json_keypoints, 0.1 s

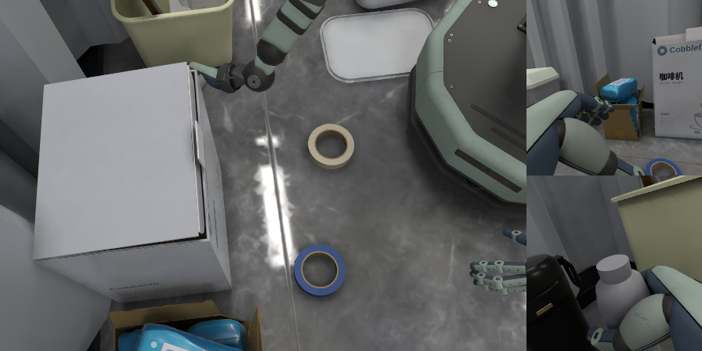R 479 -643 141, 85 -32 -43, -35 -94 1, 25, tips 13 16 104, 18 56 106, 4 51 106, -10 61 102. L 461 56 346, 5 -75 -66, -95 17 -26, 81, tips 13 10 103, 18 -89 104, 3 -89 105, -11 -90 102. Camera 814 -106 1086, -29 -25 -92, -62 78 -1
{"right": {"points": [377.1, -604.8, 192.3, 486.5, -622.0, 140.9, 471.0, -664.1, 141.4], "thumb": [12.7, 15.8, 103.9], "index": [17.6, 55.9, 105.6], "middle": [3.6, 50.7, 105.5], "ring": [-10.4, 60.6, 101.7]}, "left": {"points": [455.2, 145.8, 425.5, 413.0, 64.5, 333.2, 508.5, 47.1, 359.6], "thumb": [12.6, 10.3, 103.3], "index": [17.8, -89.0, 104.3], "middle": [3.3, -89.5, 105.3], "ring": [-10.6, -90.1, 102.1]}}

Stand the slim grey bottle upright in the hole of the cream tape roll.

{"right": {"points": [377.2, -604.7, 192.4, 486.1, -623.0, 140.9, 471.4, -662.7, 141.4], "thumb": [12.7, 16.1, 103.8], "index": [17.6, 56.4, 105.5], "middle": [3.6, 45.2, 105.5], "ring": [-10.3, 60.3, 101.5]}, "left": {"points": [455.1, 146.0, 425.4, 412.9, 64.5, 333.1, 508.4, 47.2, 359.7]}}
